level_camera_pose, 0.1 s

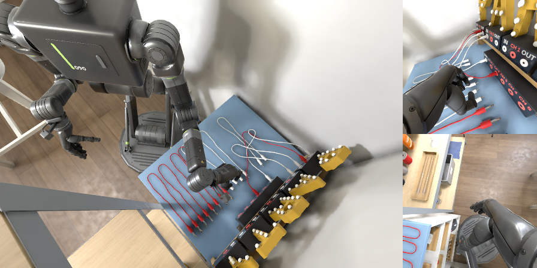R -443 819 239, 69 72 -12, -68 57 -45, 96, tips 15 -12 123, 21 106 124, 4 106 125, -13 107 122, -28 104 102. L 163 865 103, 33 90 -27, -72 5 -69, 7, tips 17 -31 107, 18 -63 108, 6 -43 74, -10 -40 66, -21 -39 60. Base. Camera 940, 3 94 35, 100 -3 0
R389705310569572488432557455096t500500500i500500500m500500500r500500500l500500500 L541716276533590473428505431007t500500500i500500500m500500500r500500500l500500500 B500500500

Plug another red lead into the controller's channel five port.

L531722270530591470427501432007m500500499
